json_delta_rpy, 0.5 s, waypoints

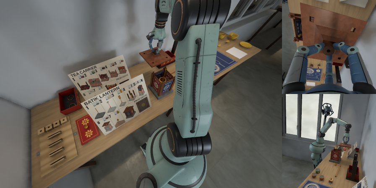R 506 -252 1142, -1 2 -100, 94 -33 -2, 24, tips 0 -21 146, 17 10 147, -16 10 146. Base. Head -32 57. Camera 28 173 1550, 46 -29 -84, -53 -85 0

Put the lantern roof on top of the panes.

{"arm": {"position": {"x": -121.8, "y": -9.7, "z": -17.1}, "rotation": {"roll": -0.4, "pitch": 0.1, "yaw": 0.1}, "grip": 0.06, "thumb": {"thumb_x": 0.0, "thumb_y": 19.0, "thumb_z": -9.0}, "index": {"index_x": -21.6, "index_y": -13.9, "index_z": -13.6}, "middle": {"middle_x": 18.0, "middle_y": -13.0, "middle_z": -11.0}}, "base": {"forward": 0.1, "left": -0.1, "turn_left": 0.0}, "head": {"pan": 0.1, "tilt": -0.1}}
